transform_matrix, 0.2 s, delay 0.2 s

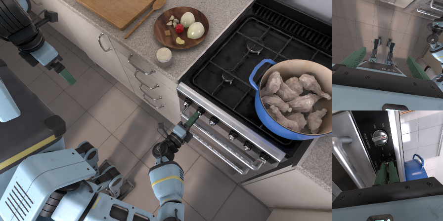R 551 -339 838, 100 0 0, 0 0 100, 9. L 300 0 1164, 0 0 -100, 0 -100 0, 110. Camera 265 -524 1684, 24 32 -91, 66 -75 -9
right matrix: 0.005 -0.002 1.000 0.551 1.000 -0.004 -0.005 -0.339 0.004 1.000 0.002 0.838; gripper: 0.009
left matrix: 1.000 0.000 0.001 0.300 0.000 -1.000 -0.001 0.000 0.001 0.001 -1.000 1.164; gripper: 0.110

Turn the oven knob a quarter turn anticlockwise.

right matrix: 0.005 0.000 1.000 0.550 1.000 0.007 -0.005 -0.338 -0.007 1.000 0.000 0.839; gripper: 0.030
left matrix: 0.989 0.147 -0.020 0.314 0.147 -0.989 -0.005 -0.005 -0.021 0.002 -1.000 1.159
